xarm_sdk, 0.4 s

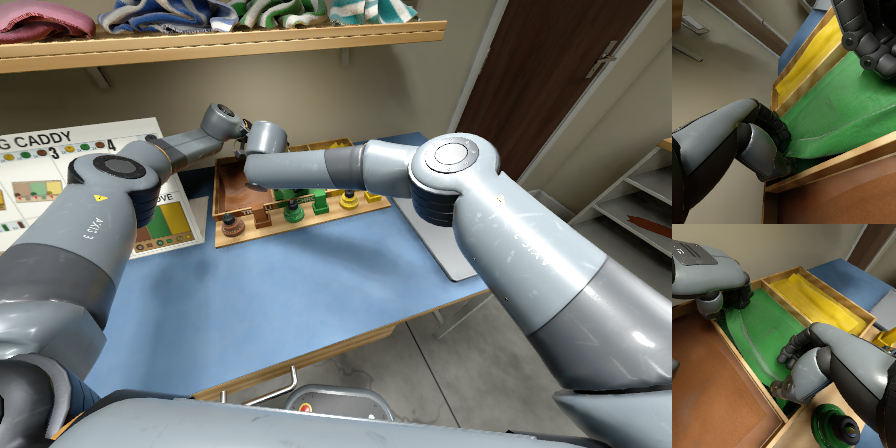R 647 209 869, 8 42 -90, 75 -62 -22, 29, tips 17 24 124, 26 69 125, 6 70 125, -15 74 122. L 805 269 863, 33 3 -94, -56 81 -18, 29, tips 17 -23 123, 26 -69 124, 6 -69 124, -15 -69 121. Base. Head 5 49. Camera 129 7 1296, 66 5 -75, 8 -100 0
right.set_servo_cartesian([647.5, 209.3, 868.7, -166.1, -21.5, 45.3])
right.set_gripper_position(255)
right.move_thumb(17.0, 24.2, 123.6)
right.move_index(25.5, 69.3, 125.0)
right.move_middle(5.6, 69.6, 124.5)
right.move_ring(-15.0, 74.4, 121.6)
left.set_servo_cartesian([804.6, 269.4, 862.6, -169.5, 16.6, -142.4])
left.set_gripper_position(259)
left.move_thumb(16.9, -23.0, 123.4)
left.move_index(25.5, -68.7, 124.4)
left.move_middle(5.6, -68.8, 124.2)
left.move_ring(-14.5, -69.0, 121.2)
base.move(0.0, 0.0, 0.0)
head.move(4.7, 48.6)

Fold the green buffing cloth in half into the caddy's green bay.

right.set_servo_cartesian([646.5, 211.1, 883.8, -167.2, -21.8, 45.2])
right.move_thumb(17.0, 24.6, 123.2)
right.move_index(25.5, 70.0, 124.2)
right.move_middle(5.6, 69.5, 124.5)
right.move_ring(-15.0, 69.4, 120.6)
left.set_servo_cartesian([803.3, 271.6, 878.3, -169.3, 15.9, -142.8])
left.set_gripper_position(244)
left.move_thumb(16.8, -24.6, 123.4)
left.move_index(25.6, -68.6, 124.4)
left.move_middle(5.6, -68.6, 124.2)
left.move_ring(-14.8, -69.0, 121.2)
